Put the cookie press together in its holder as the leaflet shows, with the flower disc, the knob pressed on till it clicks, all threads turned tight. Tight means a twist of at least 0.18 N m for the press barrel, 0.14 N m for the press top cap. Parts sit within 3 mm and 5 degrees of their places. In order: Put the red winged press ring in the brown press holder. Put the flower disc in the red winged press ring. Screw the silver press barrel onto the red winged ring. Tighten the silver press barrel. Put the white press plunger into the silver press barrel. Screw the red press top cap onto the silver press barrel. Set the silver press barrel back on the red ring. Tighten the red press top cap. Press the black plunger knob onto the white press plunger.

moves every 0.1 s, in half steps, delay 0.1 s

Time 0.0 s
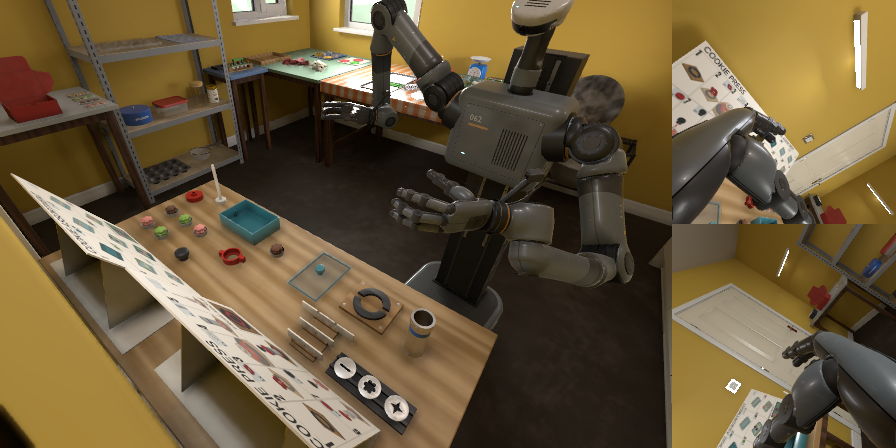C539 R503605533446485417417497555096t517487622i529606624m506607625r482607621e540532545 L539584379425483564565501576096t517513622i529394623m506393625r482393621e664640386

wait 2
R501500503503500499500
R502502508506502499500
R501502513510504500500
R500502517514504497500
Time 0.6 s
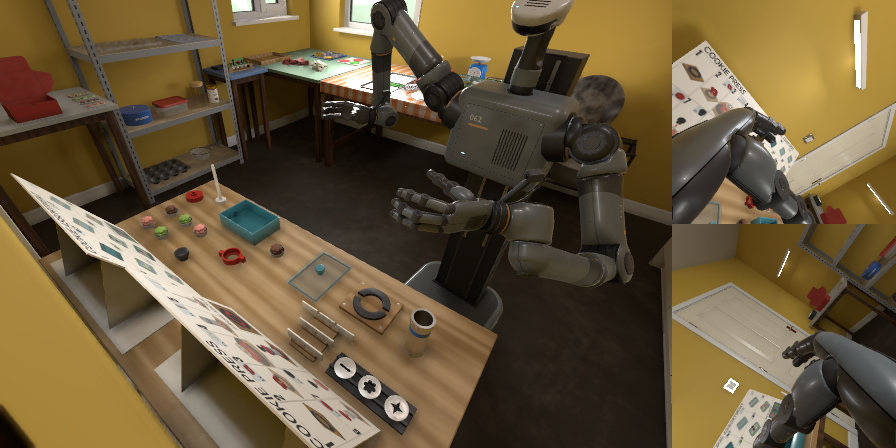C539 R503605534445488417417496556096t517487622i529606624m506607625r482607621e540532544 L539585379425483564565501576096t517513622i529394623m506393625r482393621e664640386

R501502523517506497500e492494477
R503500527521506498500e487496474
R503500531526508498500e488496472
R502500536529508496500e489496470
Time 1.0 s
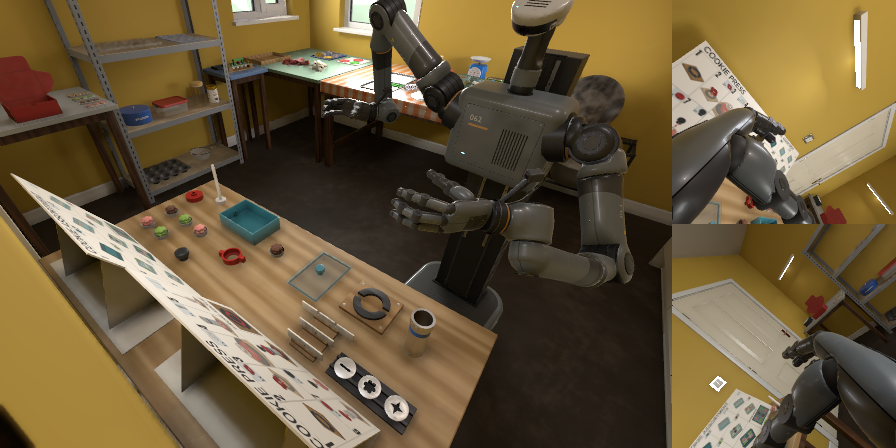C539 R503606540442500419419489558096t517487622i529606624m506607625r482607621e539531540 L539584379425483564565501576096t517513622i529394623m506393625r482393621e664640386

R504498539532508496500e486496464
R505494542538508495500e484498460
R505492545541510494500e480502455
R504488547545510495500e477504452
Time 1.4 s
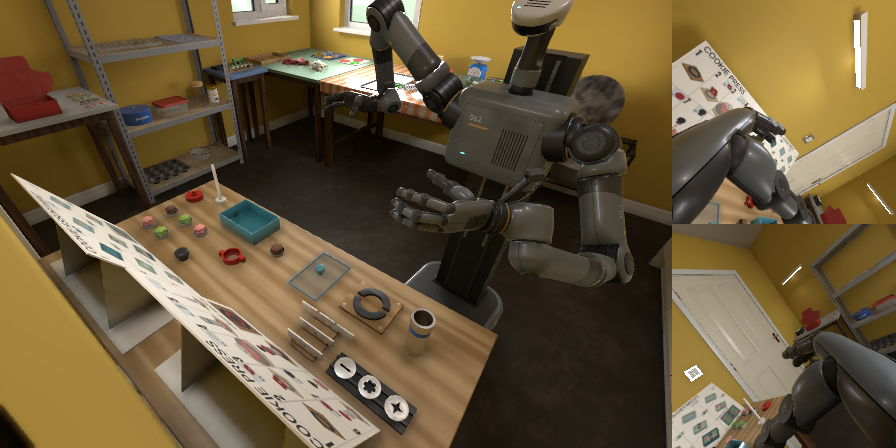C539 R504606549437523426422477559096t517487622i529606624m506607625r482607621e536530533 L539584379425483564565501576096t517513622i529394623m506393625r482393621e664640386

R503484548548508494500e475510449
R503480548552506492500e473516445
R503478546555504492500e471522441
R500472542556504490500e470530438
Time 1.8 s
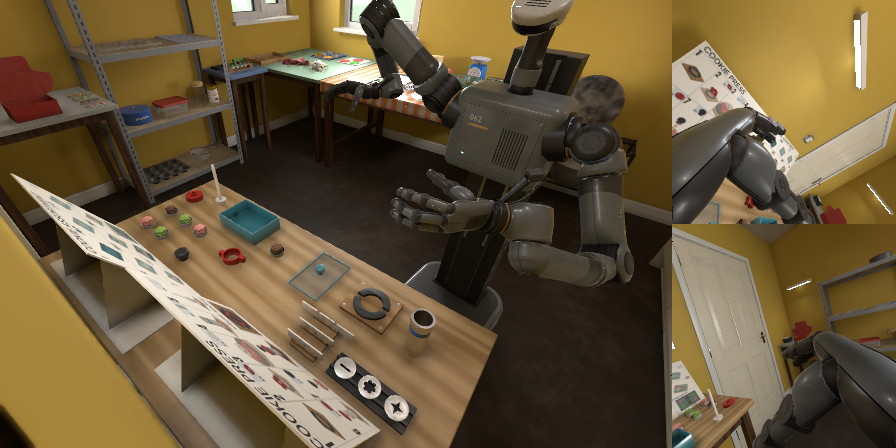C539 R505603560436551443424461551096t517487622i529606623m506607625r482607621e531532522 L539584379425483564565501576096t517513622i529394623m506393625r482393621e664640386

R497468539558502489500e468538437
R495466535561500489500e467548436
R491464530564496488500e466558437
R487462523565494487500e467566438
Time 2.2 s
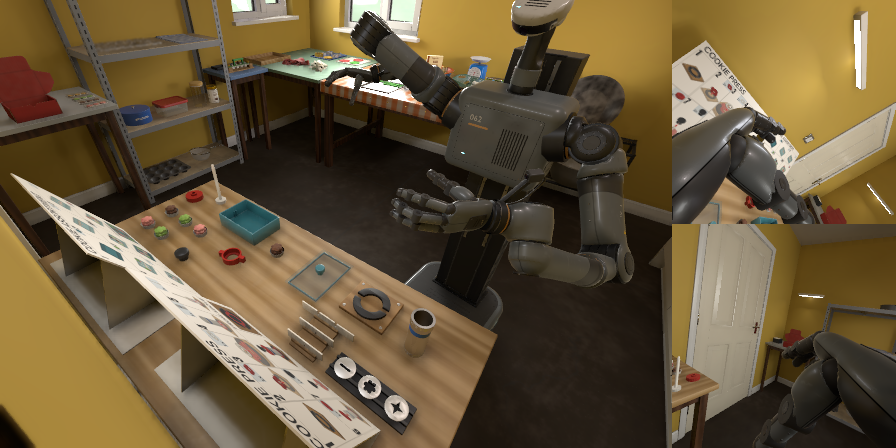C539 R504597570441576472420448531096t517487622i529606623m506607625r482607621e524540508 L539585379425483564565501576096t517513622i529394623m506393625r482393621e664640386

R480464515565492484500e471576441
R477466508566490482500e472588442
R473472501567486481500e477598450
R466478493565482480500e480608455
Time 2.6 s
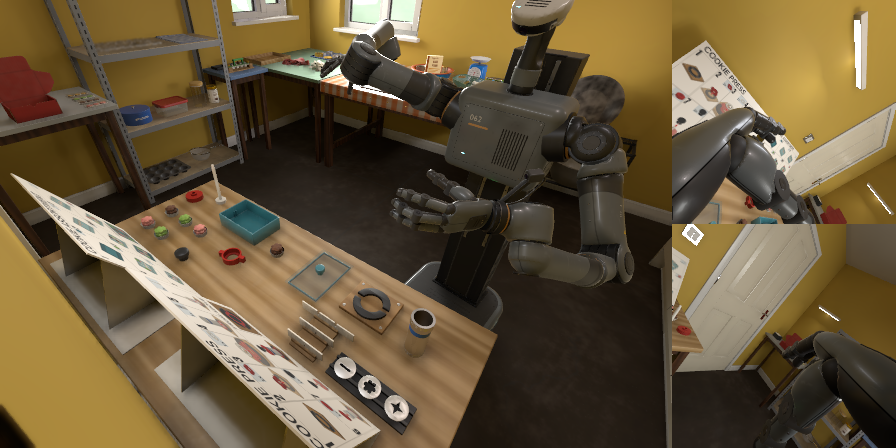C539 R501590574452587509412452499096t517487622i529606623m506607625r482607621e517557495 L539585379425483564565501576096t517513622i529394623m506393625r482393621e664640386

R462484488566480478500e489612460
R460492484566478478500e495618472
R460500480566474478500e503624482
R460504480565470480500e507628500
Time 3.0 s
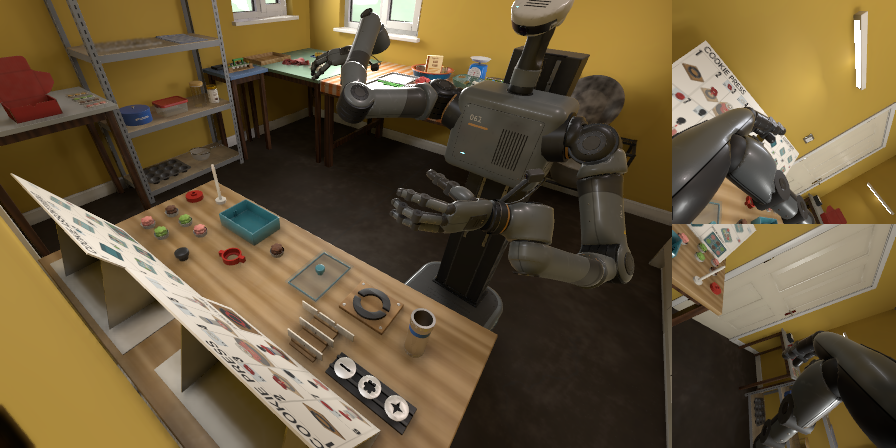C539 R493586573462581545409476466096t517487622i529606623m506607625r482607621e514581486 L539585379425484564565501576096t517513622i529394623m506393625r482393621e664640386

R462502481564468481500e513624514
R466496482562468487500e518616527
R472480481558470494500e520606545
R477464474553474500500e520596562
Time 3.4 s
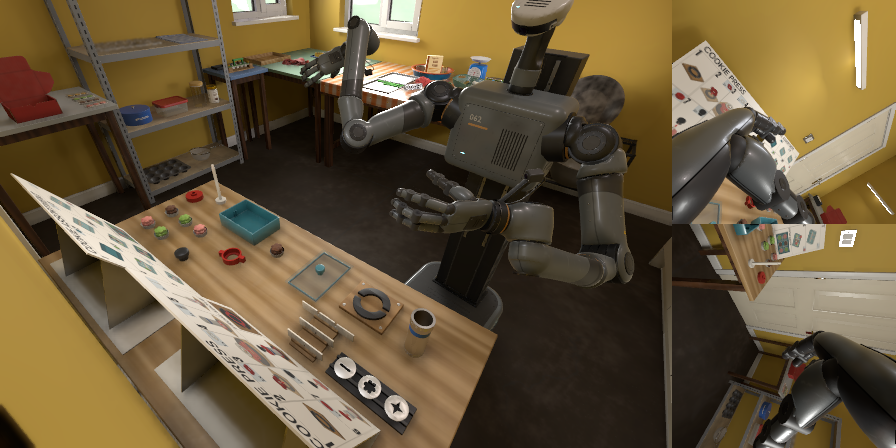C539 R485585570457557570419510442096t517487622i529606623m506607625r482607621e517608489 L539585379425484564565501576096t517513622i529394623m506393625r482393621e664640386

R477450462545478505500e520582577
R477440445538480509500e519568591
R478442426531482512500e523554601
R476452408524484512500e524542606
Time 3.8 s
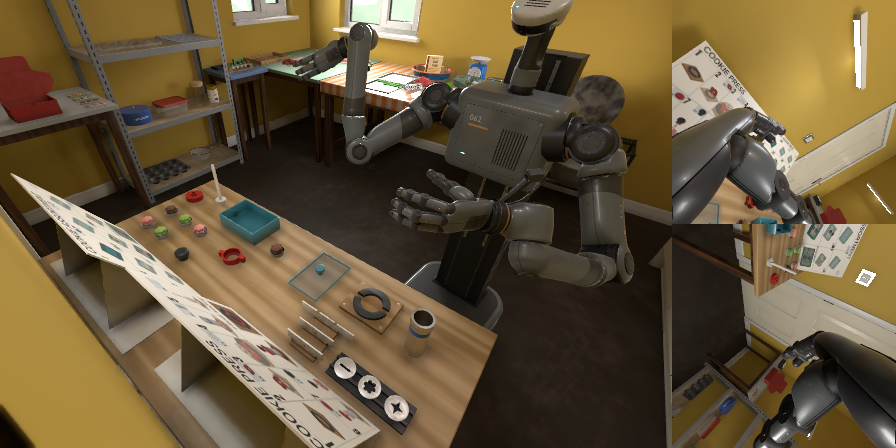C539 R479572560444531577428528437096t517487622i529606623m506607625r482607621e521626505 L539584379425484564565501576096t517513622i529394623m506393625r482393621e664640386

R473468391515484510500e525526612
R469490383504482508500e526512610
R463510384495480507500e526500603
R461526391487480505500e524492592
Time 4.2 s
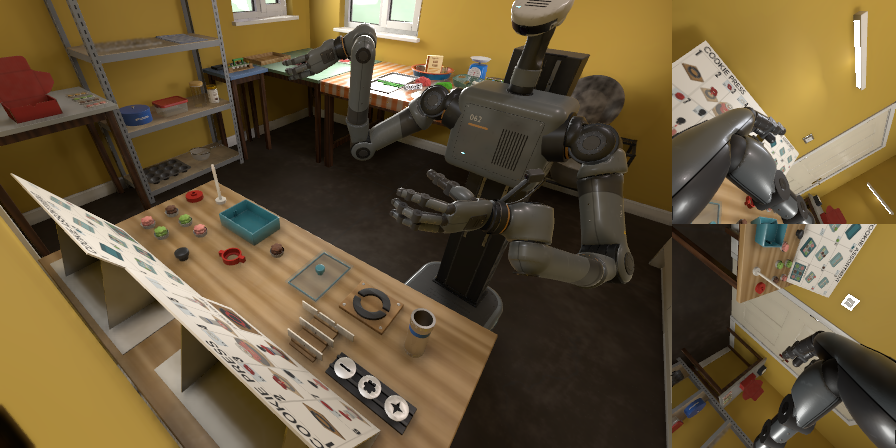C539 R472567536434520572434530431096t517487622i529606623m506607625r482607621e527632528 L539584379425483564565501576096t517513622i529394623m506393625r482393621e664640386

R462538396477480501500e522484581
R464550402471478497500e523480572
R468558405467478492500e523476569
R475564410462480488500e522472564
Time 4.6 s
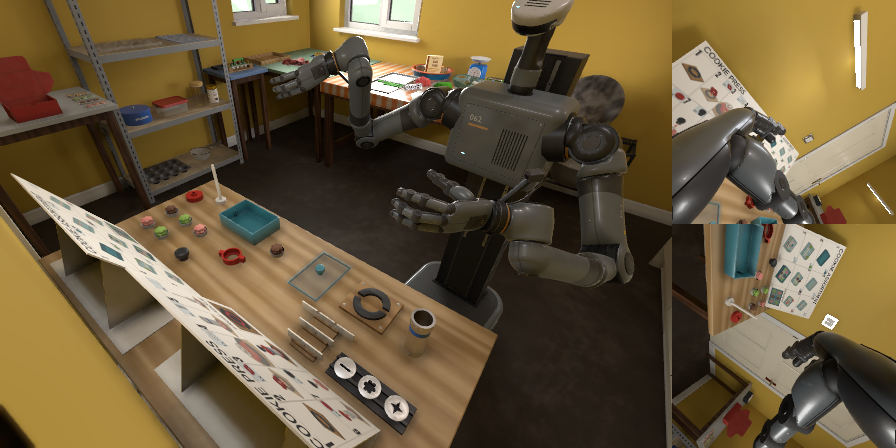C539 R463577514425531558445519419096t517487622i529606623m506607625r482607621e532629546 L539584379425483564565501576096t517513622i529394623m506393625r482393621e664640386

R480566416458482483500e521470558
R489568422457484478500e519470550
R497568427455486474500e518470544
R504566435456490472500e517472539
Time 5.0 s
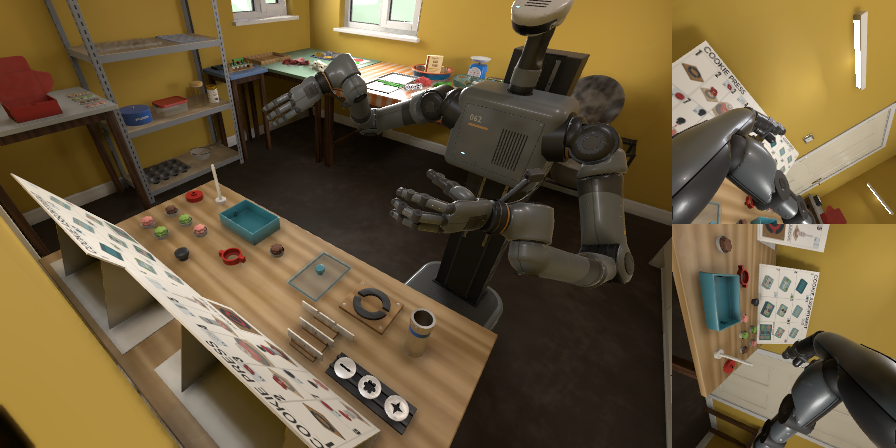C539 R460594495425556537456501410096t517487622i529606623m506607625r482607621e536622559 L539584379425483564565501576096t517513622i529394623m506393625r482393621e664640386

R510562444457492470500e516472533
R513558450458496469500e516470533
R515550457461498468500e512472525
R516544463466500469500e510476521
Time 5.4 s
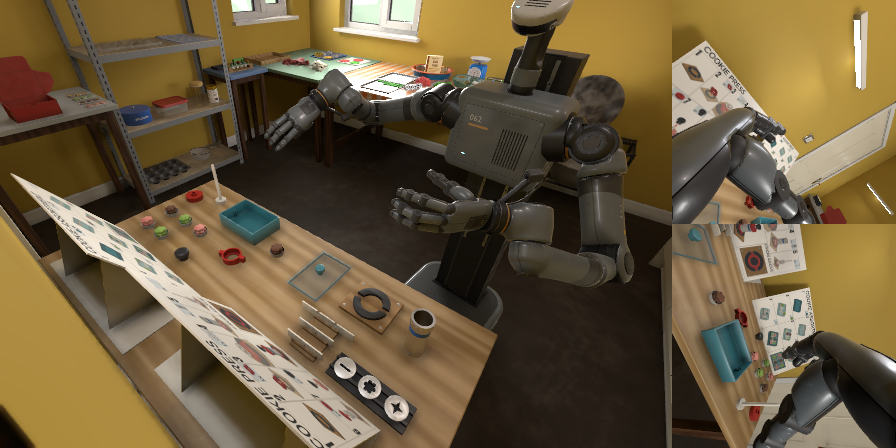C539 R462609483440579514459484410096t517487622i529606623m506607625r482607621e539616566 L539584379425483564565501576096t517513622i529394623m506393625r482393621e664640386

R517538468470502469500e507476517
R517534473475504473500e505478513
R515528479477504477500e505482511
R514524483482504480500e505486511
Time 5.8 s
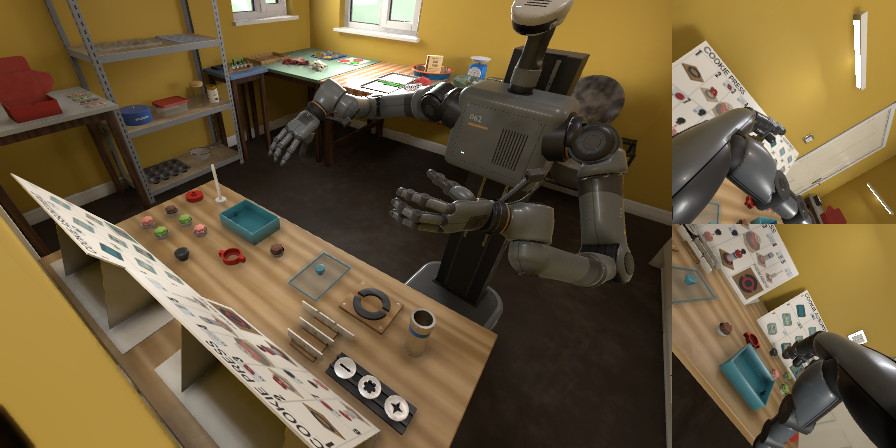C539 R467618475458591497453476415096t517487622i529606623m506607625r482607621e541611570 L539584379425483564565501576096t517513622i529394623m506393625r482393621e664640386

R511518488485504483500e503488507
R508512491489502488500e502492504
R506508495493502493500e502494504
R504504498
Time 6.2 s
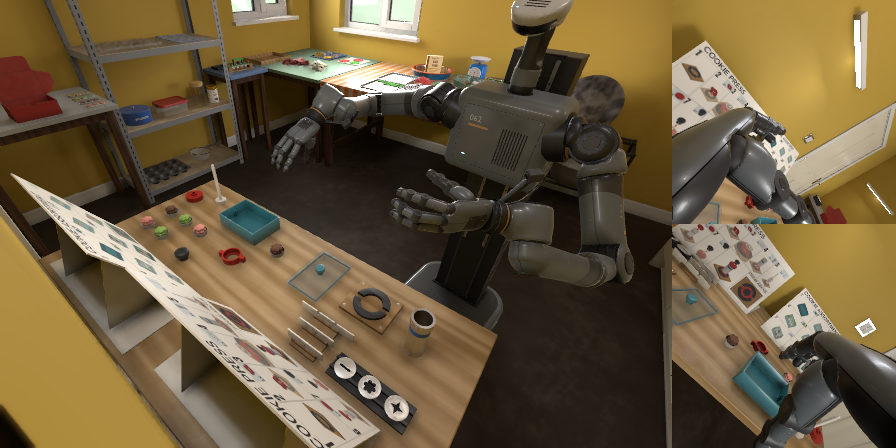C539 R469622473468594489448473419096t517487622i529606623m506607625r482607621e542608572 L539585379425483564565501576096t517513622i529394623m506393625r482393621e664640386

hold
hold
B503500500
B512500502
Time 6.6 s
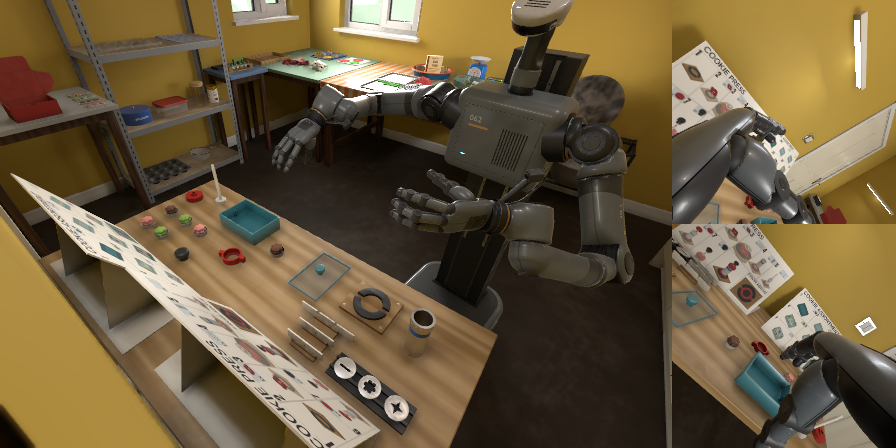C539 R469622473469594488448473419096t517487622i529606623m506607625r482607621e542608572 L539584379425483564565501576096t517513622i529394623m506393625r482393621e664640386

B526500504
B541500507
B552500509
R495504494501500498500 B558501510
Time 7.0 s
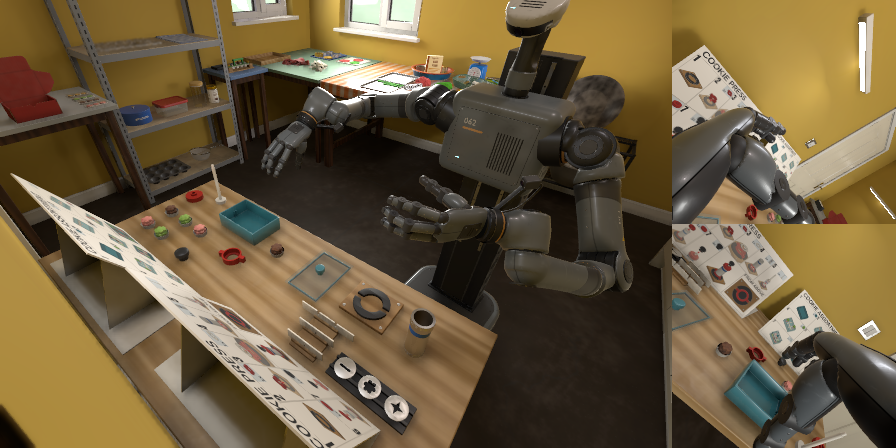C539 R461622462469594488449472419096t517487622i529606623m506607625r482607621e534608564 L532584369424483563564501577096t517513622i529394623m506393625r482393621e658640379

B560501511
B558501510
B553500507
B542500505
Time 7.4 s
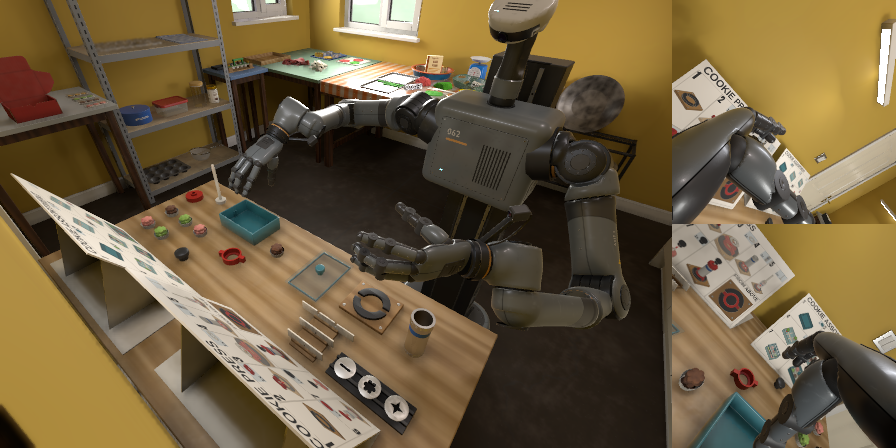C539 R444622437470594487451473417096t517487622i529606623m506607625r482607621e514608542 L518585347422483561562501579096t517513622i529394623m506393625r482393621e644640362

B530500504
B515500503
hold
hold
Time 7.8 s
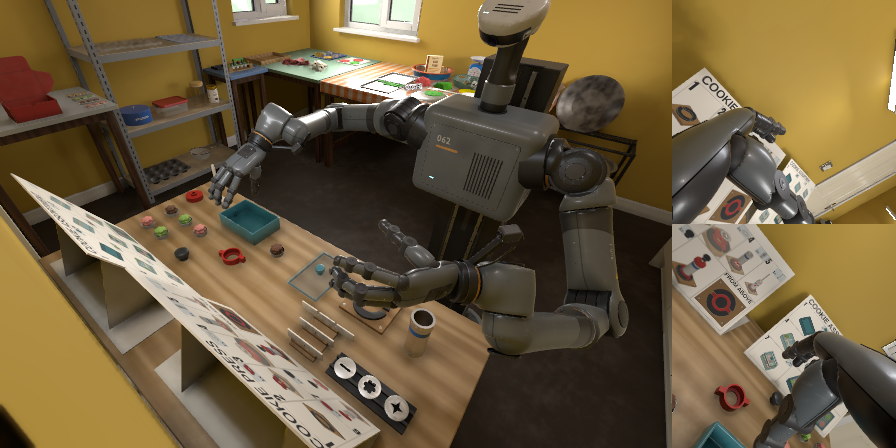C539 R437623427470595487452473416096t517487622i529606623m506607625r482607621e504608531 L512585337422483560561501579096t517513622i529394623m506393625r482393621e636641352

hold
hold
hold
hold
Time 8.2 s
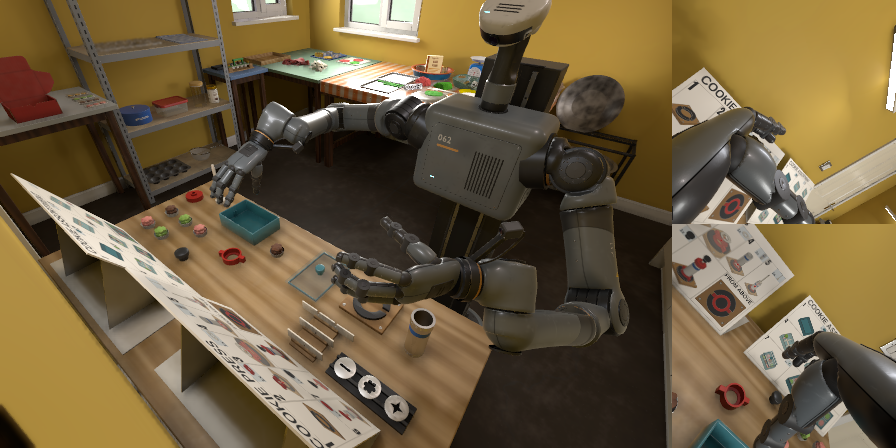C539 R437622428470594487452473417096t517487622i529606623m506607625r482607621e504608531 L512585338422483560561501579096t517513622i529394623m506393625r482393621e636640352

hold
hold
Rr500497501
Rr502477499
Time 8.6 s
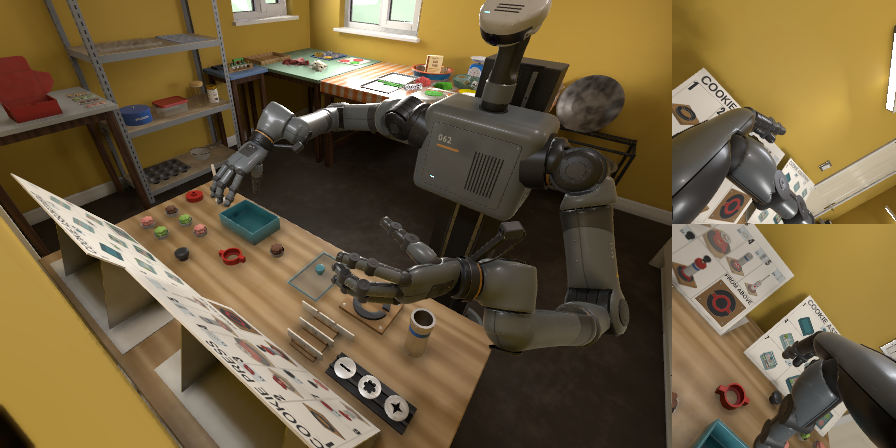C539 R437622428470594487452473417096t517487622i529606623m506607625r482607621e504608531 L512584338422483560561501579096t517513622i529394623m506393625r482393621e636641352

Rr505443481
Rr504441456
Rr502463451
hold
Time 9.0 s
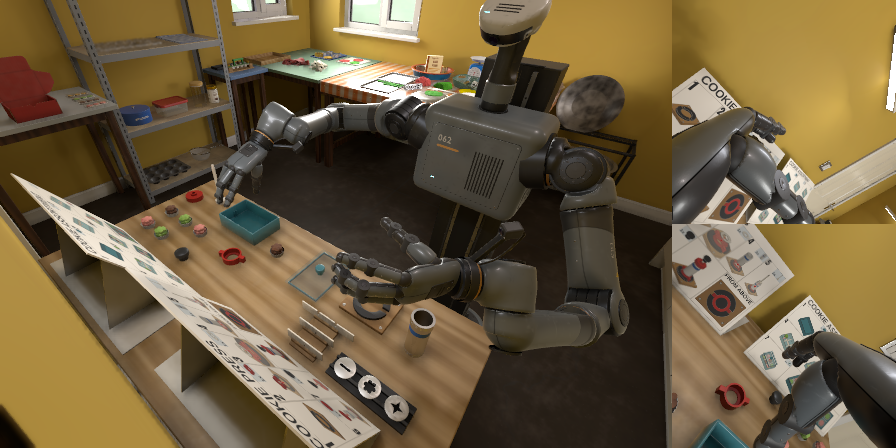C539 R437622428470594487452473417096t517487622i529606623m506607625r487544590e504608531 L512584338422483560561501579096t517513622i529394623m506393625r482393621e636641352

hold
Rr500500494
R499508494t500504501i500497501m500496500
R494536477498500499500t500509502i499491501m500490500
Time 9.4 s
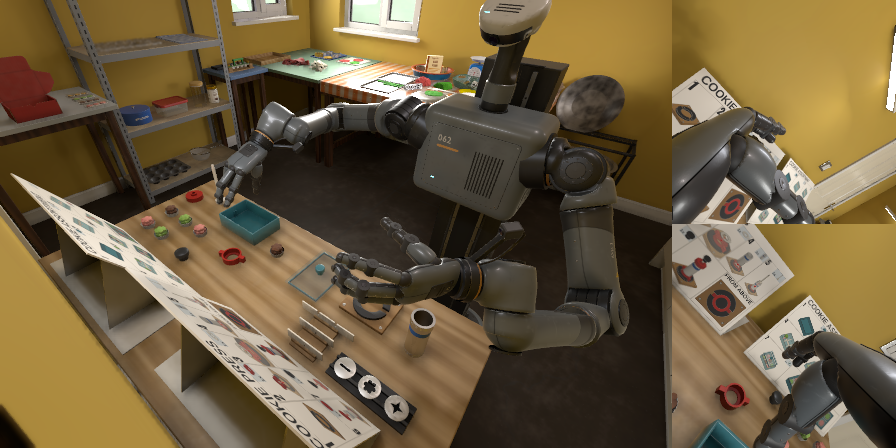C539 R437622428470594487452473417096t517487622i529606623m506607625r487540568e504608531 L512584338422483560561501579096t517513622i529394623m506393625r482393621e636641352

R490562462t500510501i499489501m500488500
R488576458496500499500t500512501i499488500m500488500
R490574462496498499500t500507501i500498500m500498500
R495562472t499500500i500499500m500499500
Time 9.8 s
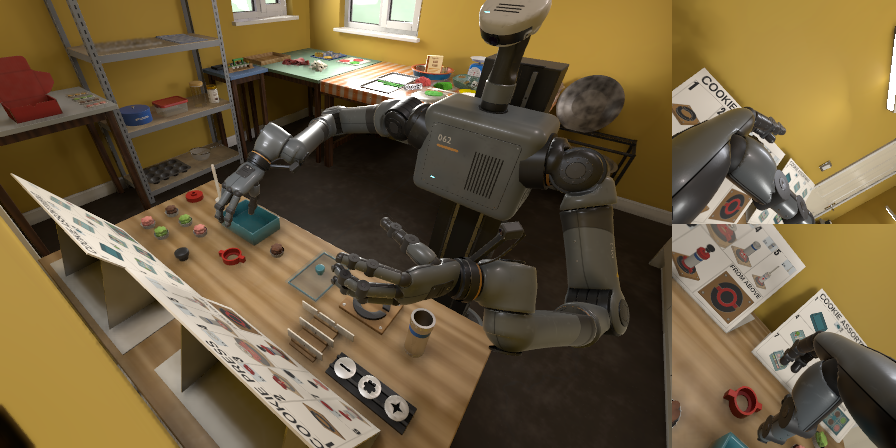C539 R435636420471594485452472417076t517500624i528592625m506593625r487540566e501610528 L512585338422483560561501579096t517513622i529394623m506393625r482393621e636640352

R497542483t500503500i500497500m500496500
R500520493t500512501i500493501m500493500r500500499
Rt500498500i500500499m500499500r500501500
Rt500500499i500499500m500499500r500500501
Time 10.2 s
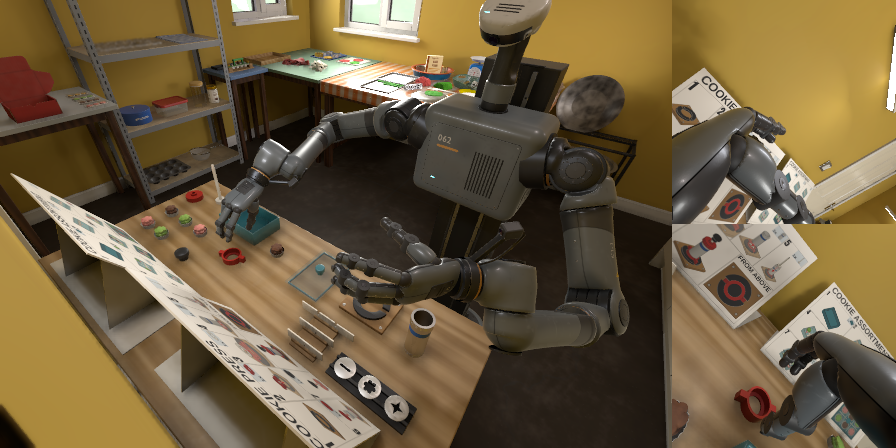C539 R434643417471594485452472417065t517507625i527589625m506589625r487540566e501615525 L512585338422484560561501579096t517513622i529394623m506393625r482393621e636640352

Rt501511499i500494500m500493499r500500499
Rt502529497i499486500m500484498r500500497
R494506498502500494500t500497500i500501500m500502500r500500501
R486518493509498484500t499487500r500500502
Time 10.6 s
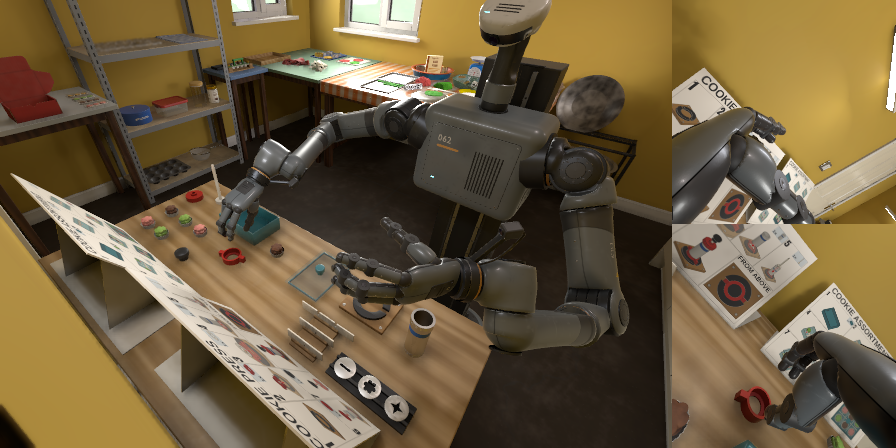C539 R434643417471595484452472417041t518522623i527580625m506579623r487541565e501615525 L512584338422483560561501579096t517513622i529394623m506393625r482393621e636641352

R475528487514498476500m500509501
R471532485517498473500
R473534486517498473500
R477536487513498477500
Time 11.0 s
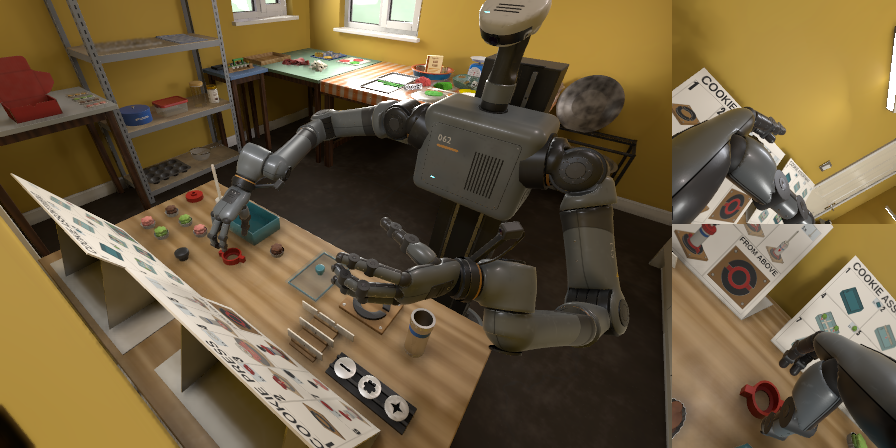C539 R430650415489599494450489414068t517505624i527588625m506589625r487541567e493610518 L512585338422483560561501579096t517513622i529394623m506393625r482393621e636640352

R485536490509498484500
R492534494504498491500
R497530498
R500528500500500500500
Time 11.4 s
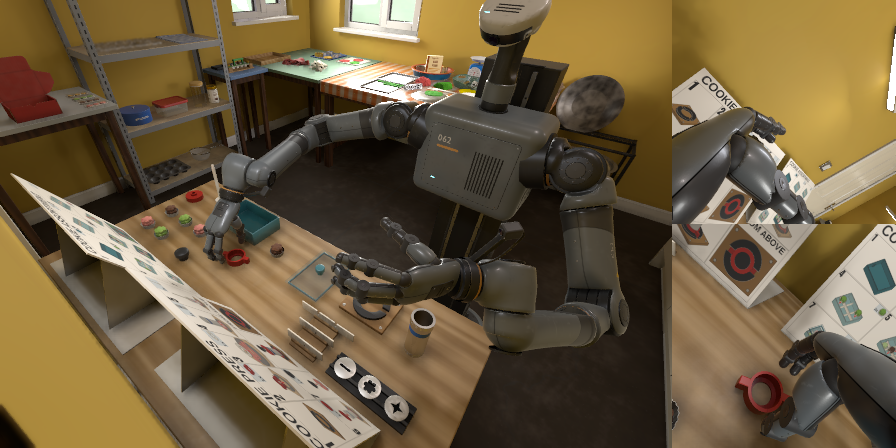C539 R427657414500600500450500413068t517504624i527589625m506589625r487541567e488612510 L512585338422484560561501579096t517513622i529394623m506393625r482393621e636640352

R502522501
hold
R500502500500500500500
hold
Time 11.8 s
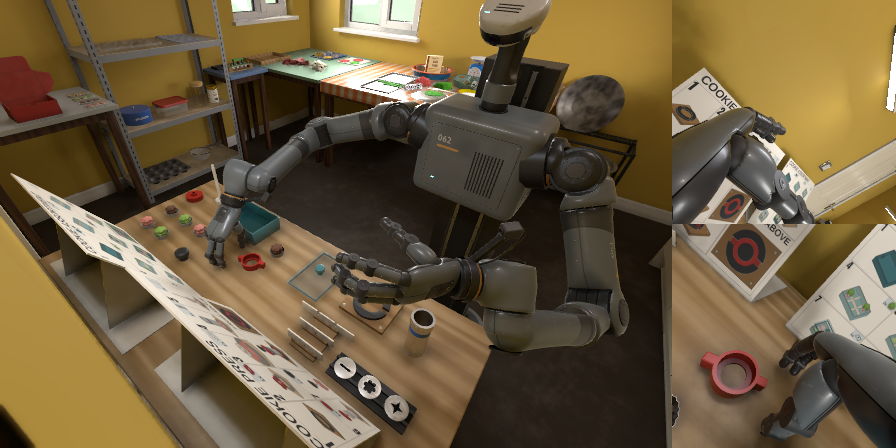C539 R427661414500600500450500413068t517504624i527589625m506589625r487541567e489614509 L512585338422483560561501579096t517513622i529394623m506393625r482393621e636640352

hold
R504480498
R512462496500498500500
R531462490500490500500
R548478487500484500500
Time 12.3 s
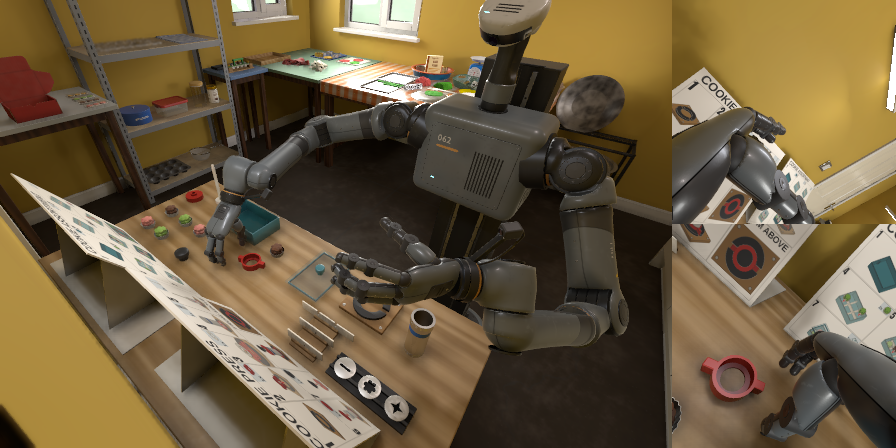C539 R428657413500600500451500413068t517504624i527589625m506589625r487541567e489612510 L512585338422483560561501579096t517513622i529394623m506393625r482393621e636641352

R557492481500478500500e502488511
R556502483500478500500
R541514487500484500500
R522524493499492497500
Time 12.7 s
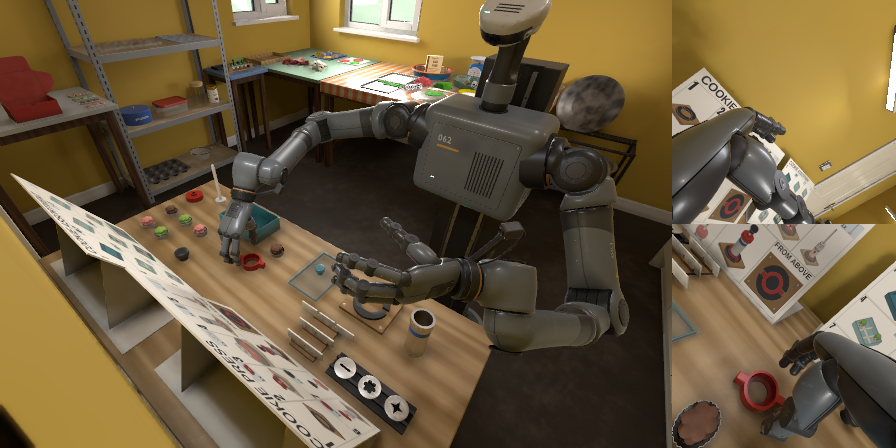C539 R439655409499600500463500407068t517504624i527589625m506589625r487541567e489610512 L512584338422483560561501579096t517513622i529394623m506393625r482393621e636641352

R509530497
R503528499500498500500
R500518500
hold
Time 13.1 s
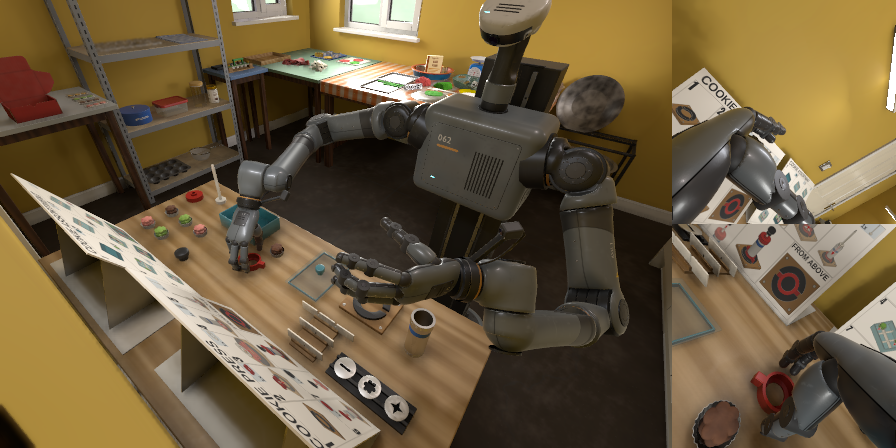C539 R442660409500600500467500406068t517504624i527589625m506589625r487541567e490612511 L512585338422483560561501579096t517513622i529394623m506393625r482393621e636641352

hold
hold
Rt500505500i500496500m500494500
Rt500510500i499490500m500489500
Rt500511500i499489500m500488500
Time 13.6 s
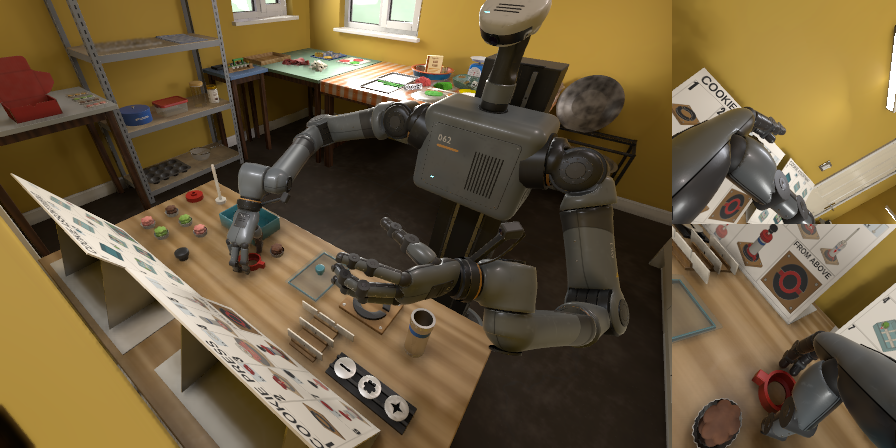C539 R442661408500600500467500405063t517507624i527586625m506586625r487541567e490613511 L512585338422483560561501579096t517513622i529394623m506393625r482393621e636641352

Rt500510500i499489500m500489500
Rt500499500i500495500m500499500
Rt500503499i500499499m500499499r500500499
Rt501511499i500497499m500496499r500500497
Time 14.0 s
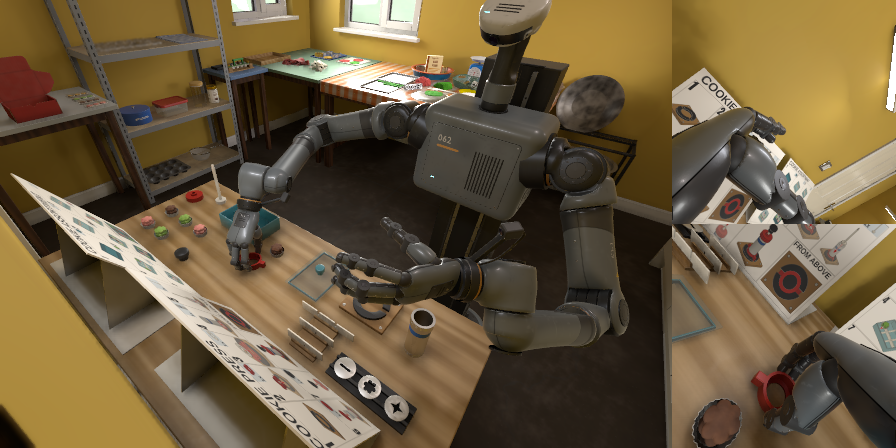C539 R442661409500600500467500405050t516511624i526577625m506578625r487541567e490613511 L512585338422483560561501579096t517513622i529394623m506393625r482393621e636641352

Rt502519498i500494499m500492498
R500492500t501518498i499492499r500500497
R500482500t501519497i499489499m500489498r500500497
R500466500r500500497
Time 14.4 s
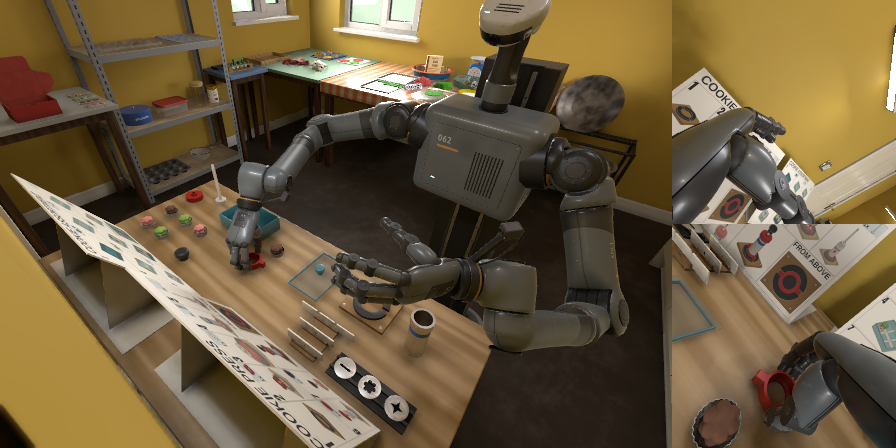C539 R442660409500600500467500405047t517514624i526578625m506578625r487541563e490612511 L512585338422483560561501579096t517513622i529394623m506393625r482393621e636641352

R500454500r500500497
R500450500t502519497r500500497
R500456500
R499470502m500490497r500501497
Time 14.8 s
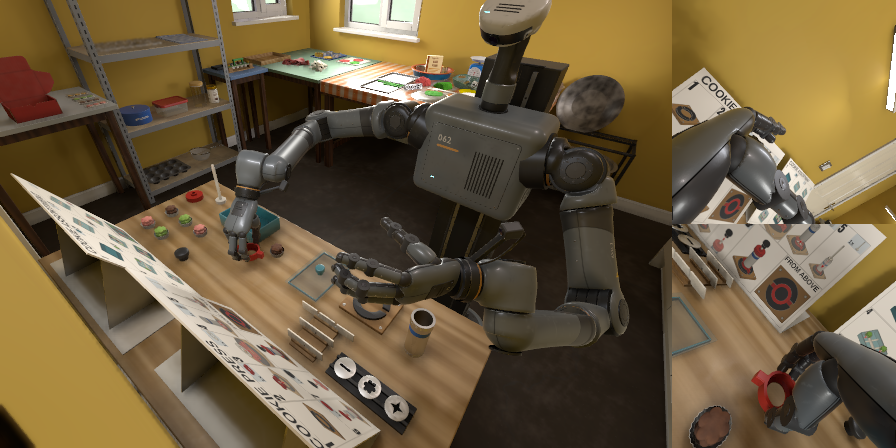C539 R442651408500600500467500406047t516514624i526577625m506577625r487541560e489609512 L512584338422483560561501579096t517513622i529394623m506393625r482393621e636641352

R500486500
hold
R500500500r500501499
hold
R512490496499502502500
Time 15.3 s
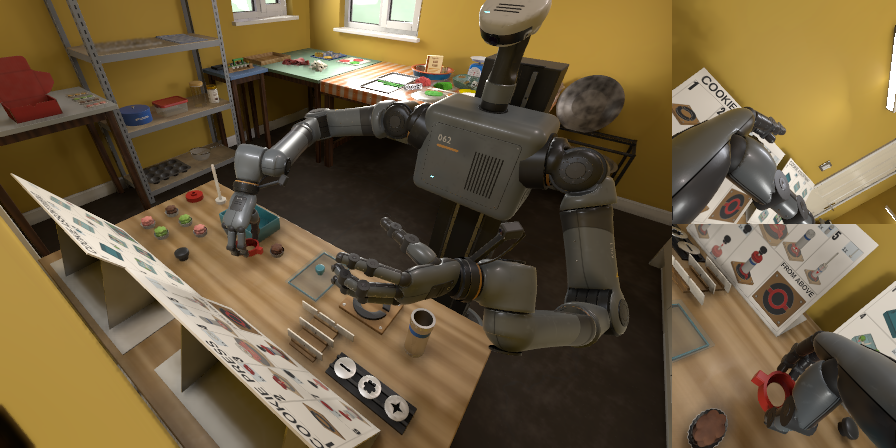C539 R442648409500600500467500405047t517513624i526577625m506577625r487542557e488607512 L512585338422483560561501579096t517513622i529394623m506393625r482393621e636641352

R532470488497504505500
R560460476489506512500
R593464465480510522500
R613472457482512519500
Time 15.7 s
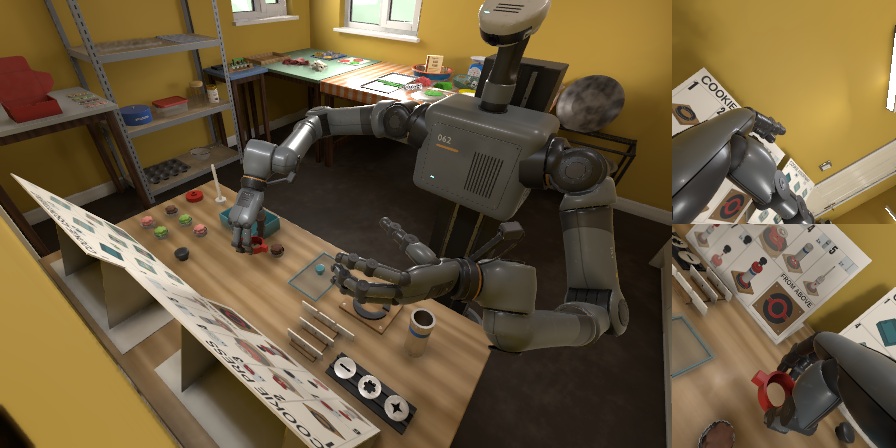C539 R448643406495600496465495406047t517513624i526577625m506577625r486542557e489606514 L512585338422484560561501579096t517513622i529394623m506393625r482393621e636641352

R617480450492512502500
R613488442505512486500
R610494440516512480500
R609498437517512483500
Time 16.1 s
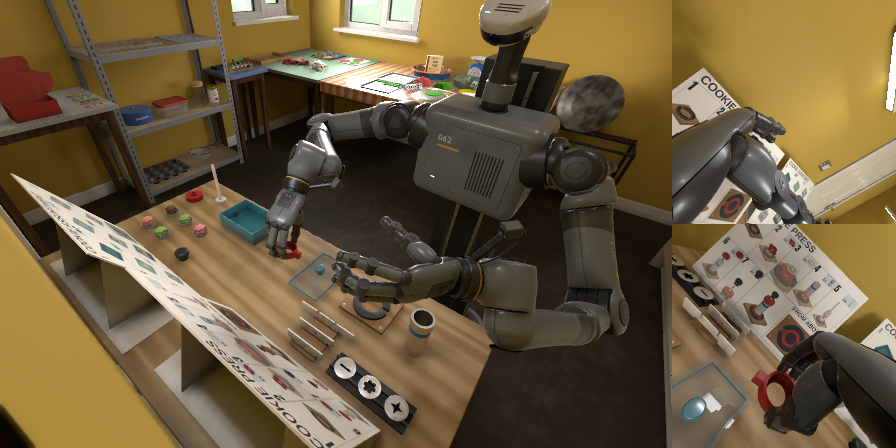C539 R473639395491599491457488411047t517513624i526577625m506576625r486542557e489613510 L512584339422483560561501579096t517513622i529394623m506393625r482393621e636640352

R609502434511514491500
R608508436505512496500
R611514441502510497500
R612522454499510497500
